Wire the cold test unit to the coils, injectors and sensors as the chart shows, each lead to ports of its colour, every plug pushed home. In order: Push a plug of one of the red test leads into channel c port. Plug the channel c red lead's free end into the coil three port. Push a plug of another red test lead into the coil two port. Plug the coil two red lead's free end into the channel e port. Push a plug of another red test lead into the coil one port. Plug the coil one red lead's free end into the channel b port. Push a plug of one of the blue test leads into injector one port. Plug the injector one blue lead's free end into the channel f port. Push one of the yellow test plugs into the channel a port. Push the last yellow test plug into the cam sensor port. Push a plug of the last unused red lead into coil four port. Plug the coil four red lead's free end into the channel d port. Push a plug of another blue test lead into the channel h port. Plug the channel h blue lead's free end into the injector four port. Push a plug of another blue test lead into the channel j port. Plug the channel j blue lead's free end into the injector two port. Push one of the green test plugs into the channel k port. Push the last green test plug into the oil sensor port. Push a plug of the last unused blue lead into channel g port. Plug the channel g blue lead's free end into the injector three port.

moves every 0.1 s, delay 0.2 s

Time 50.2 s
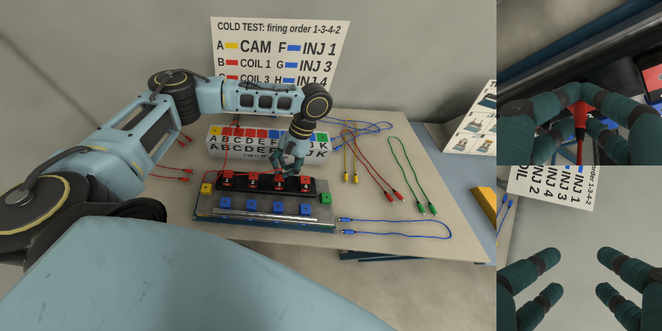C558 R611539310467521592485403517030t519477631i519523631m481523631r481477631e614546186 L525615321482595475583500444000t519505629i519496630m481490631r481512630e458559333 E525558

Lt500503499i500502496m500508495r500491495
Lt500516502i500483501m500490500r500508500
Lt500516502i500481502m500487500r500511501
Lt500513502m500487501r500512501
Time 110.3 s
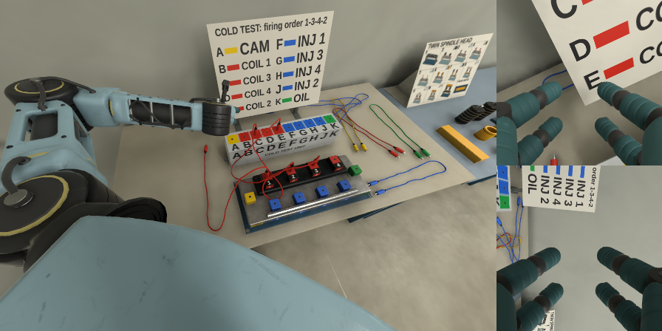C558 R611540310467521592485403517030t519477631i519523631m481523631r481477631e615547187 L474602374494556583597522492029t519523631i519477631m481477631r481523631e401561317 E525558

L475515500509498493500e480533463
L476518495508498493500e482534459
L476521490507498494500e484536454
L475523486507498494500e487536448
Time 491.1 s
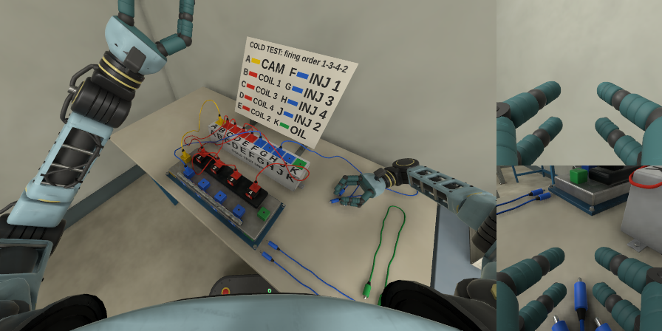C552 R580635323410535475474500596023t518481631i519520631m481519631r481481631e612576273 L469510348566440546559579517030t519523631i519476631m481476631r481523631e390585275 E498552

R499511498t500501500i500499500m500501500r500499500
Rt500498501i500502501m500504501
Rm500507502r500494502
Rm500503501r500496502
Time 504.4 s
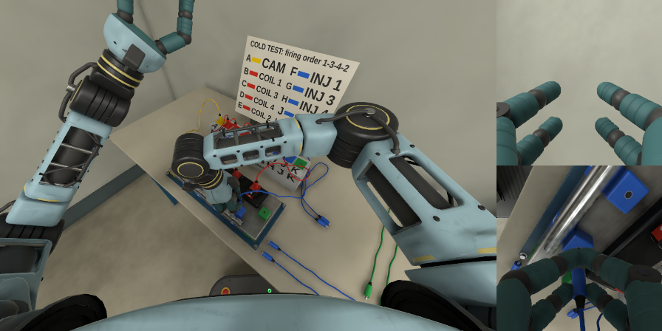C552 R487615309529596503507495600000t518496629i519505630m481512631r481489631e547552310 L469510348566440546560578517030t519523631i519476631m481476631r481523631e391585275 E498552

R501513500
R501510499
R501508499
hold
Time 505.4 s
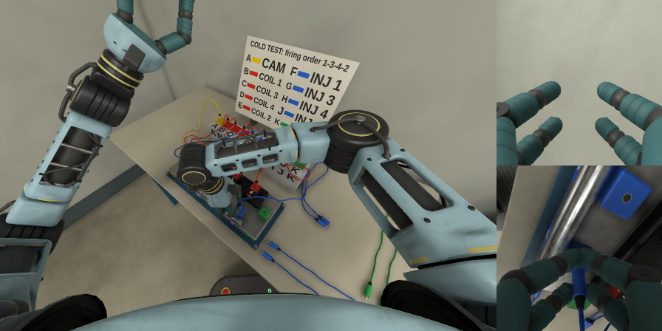C552 R487621309529596503516492598000t518496629i519505630m481511631r481489631e546555310 L469510348566440546560578517030t519523631i519476631m481476631r481523631e391585275 E498552

R500509499
R500511499
R500512500
R501510500
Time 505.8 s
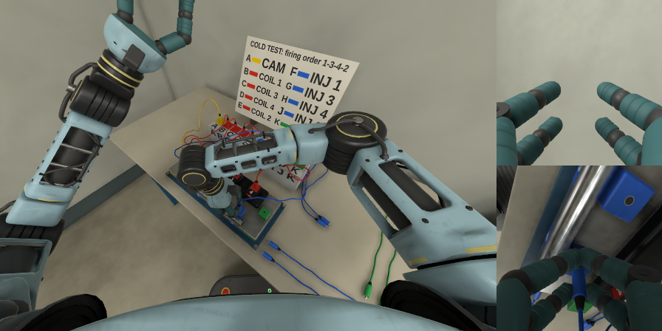C552 R486623309529596503516492598000t518496629i519505630m481511630r481489631e545556310 L469510348566440546560578517030t519523631i519476631m481476631r481523631e391585275 E498552

hold
hold
hold
R501501499
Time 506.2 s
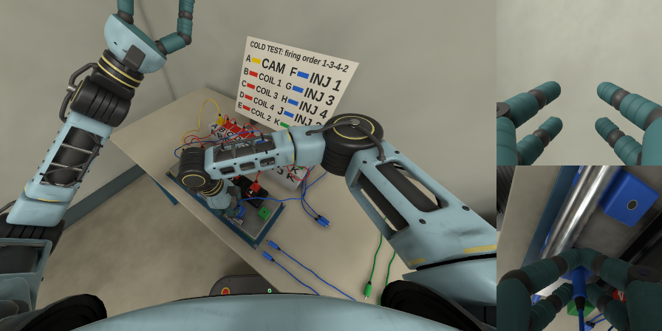C552 R486624310530595503516492598000t518496629i519505630m481511630r481489631e545557310 L469510348566440546560578517030t519523631i519476631m481476631r481523631e391585275 E498552

R501496499
R501495499
hold
R501496499501500501500
hold
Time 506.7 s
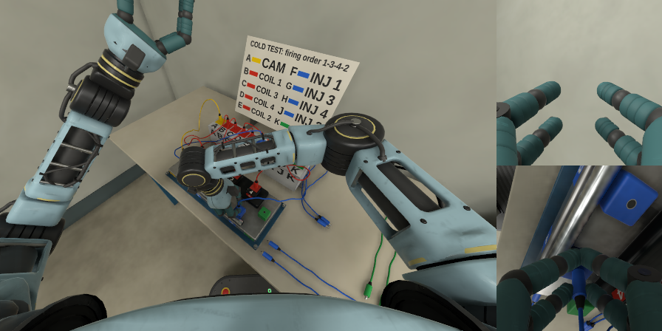C552 R486623309529596503516492598000t518496629i519505630m481511630r481488631e546556309 L469510348566440546560578517030t519523631i519476631m481476631r481523631e391585275 E498552

hold
hold
Rt500520486i500467473m500463473r500538472
Rt500506495i500484489m500479488r500521487
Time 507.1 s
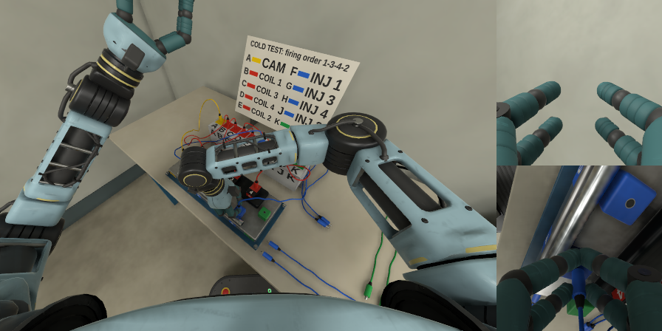C552 R486623309528596503516492598000t518496629i519505630m481511630r481488631e546556309 L469509348566440546560578517030t519523631i519476631m481476631r481523631e391585275 E498552

Rt500488501i500508499m500503498r500498498
Rt500482503i500518502m500512501r500489500
Rt500484503m500513501r500488500
Rm500511501
Rm500504500r500496500
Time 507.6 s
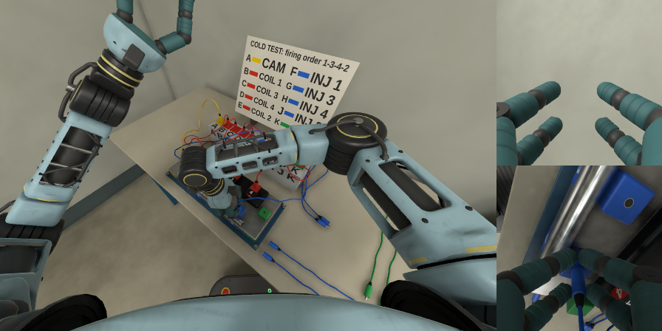C552 R486622309529596504516492598015t518483630i519514630m481517630r481483630e546556309 L469509348566440546560578517030t519523631i519476631m481476631r481523631e391585275 E498552

hold
R498495499m500499500r500501500
R494485498
R490471497
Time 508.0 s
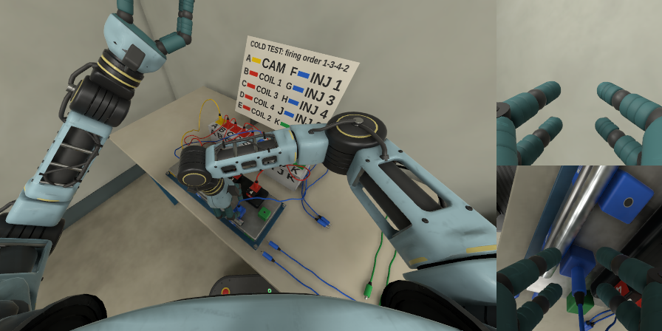C552 R486622309529596503516492598029t518477631i519522631m481524631r481476631e546556309 L469510348566440546560578517030t519523631i519476631m481476631r481523631e391585275 E498552

R488457497e490477498
R492448498500501500500e494464498
R499444499501503500500e499452496
R511448500503506501500e510451496
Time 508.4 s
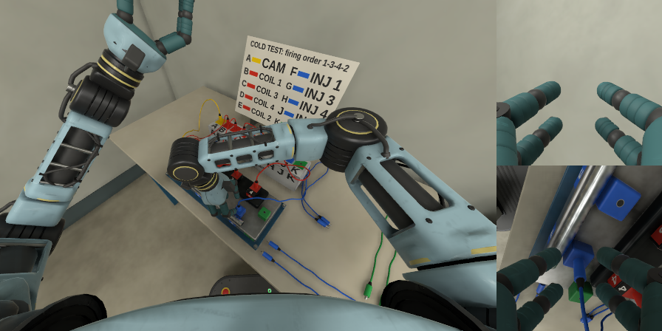C552 R483613309529596504516492598029t518477631i519523631m481523631r481477631e543550309 L469510348566440546560578517030t519523631i519476631m481476631r481523631e391585275 E498552

R524455501505510502500
R536464504506514502500
R545474506508517503500
R550482509509520503500
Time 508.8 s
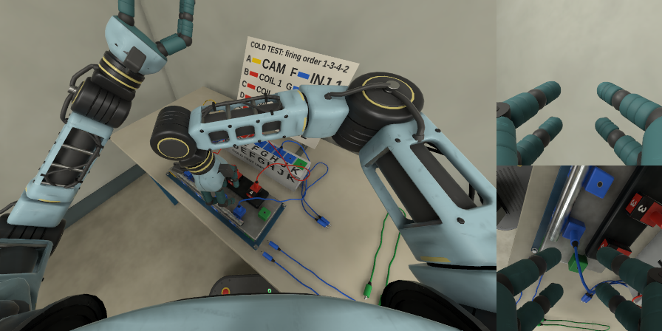C552 R487596309527596505524488596029t518477631i519523631m481523631r481477631e550536308 L469510348566440546560578517030t519523631i519476631m481476631r481523631e391585275 E498552

R552487510509521504500
R552491512509522504500
R552495513509522504500
R552501515509522504500e554498485
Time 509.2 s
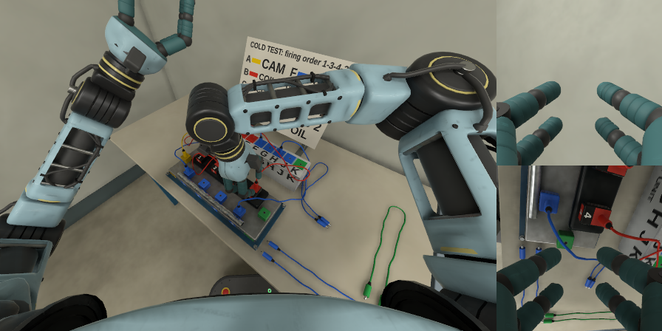C552 R504589313524597510548479585029t518477631i519523631m481523631r481477631e568532307 L469510348566440546559579517030t519523631i519476631m481476631r481523631e391585275 E498552

R553506516509522504500
R552511518509522505500
R551514520509521505500
R550516521509521506500
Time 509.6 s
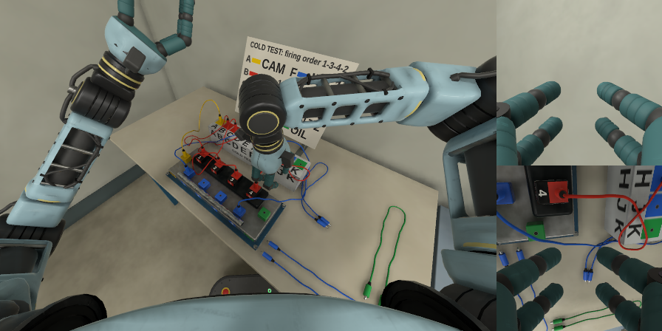C552 R519590318522597514566475570029t518477631i519523631m481523631r481477631e586533301 L469510348566440546559579517030t519523631i519476631m481476631r481523631e391585275 E498552

R550517523508521506500
R550517524508521506500
R550517525508521506500
R549517527509521507500
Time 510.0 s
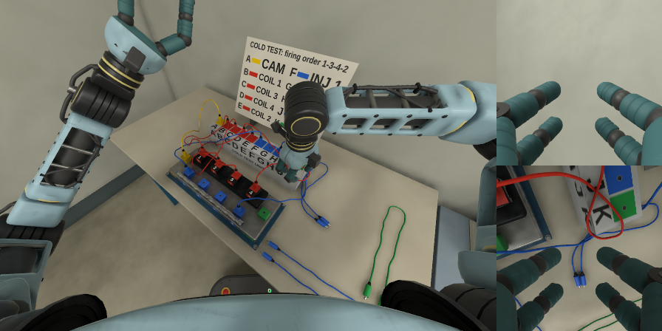C552 R536595326519597518583475549029t518477631i519523631m481523631r481477631e601538293 L469510348566440546559579517030t519523631i519476631m481476631r481523631e390585275 E498552

R548517529509521507500
R548517531508521507500
R548518532508521507500
R547521534508521508500
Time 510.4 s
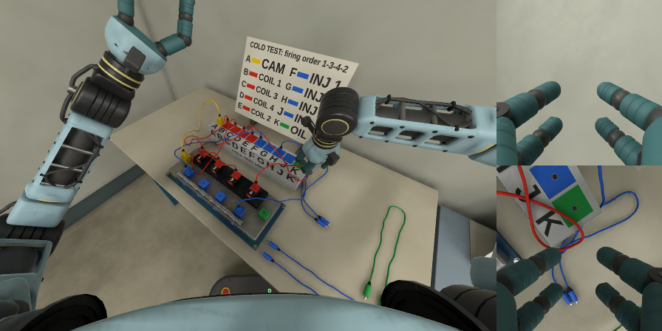C552 R552601335515596523595479525029t518477631i519523631m481523631r481477631e611544283 L469510348566440546559579517030t519523631i519476631m481476631r481523631e390585275 E498552

R546524535508521508500
R545529535507520508500
R543534535507519508500
R539539533507518507500
